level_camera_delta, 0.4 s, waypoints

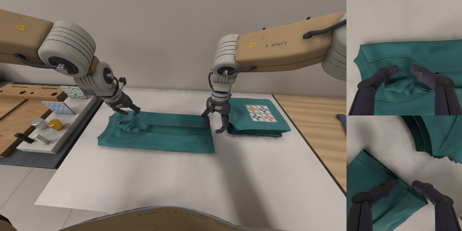R 172 415 284, 5 98 -21, 65 -19 -73, 28, tips 0 -23 146, 0 22 146. L -189 380 336, 3 95 31, 100 0 -9, 20, tips 0 18 146, 0 -18 146. Base. Head 5 49. Camera 444, 0 76 65, 100 0 0

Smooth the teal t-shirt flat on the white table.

R505500494500500500501t500499501i500500500 L501504506498499500501t500500500i500500500 B500500500
